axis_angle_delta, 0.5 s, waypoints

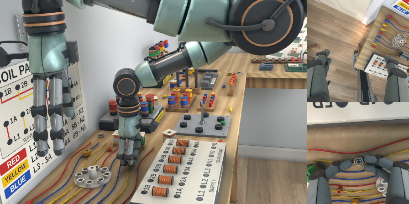R 504 -237 808, 0 0 -100, 33 94 0, 25, tips 0 -22 130, 12 21 130, -12 21 130. L 599 129 1081, 0 0 -100, 0 -100 0, 126, tips 0 75 145, 12 -74 147, -12 -74 147. Base. Camera 466 649 1288, -3 -95 -32, -100 5 -5

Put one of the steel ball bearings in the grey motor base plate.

right position: 0.1 0.1 -0.3; gripper: 2.0; thumb: 0.0 0.5 -0.1; index: 0.0 -0.4 0.0; middle: 0.0 -0.4 0.0
left position: 0.0 0.0 0.0
base: 0.0 0.0 0.0
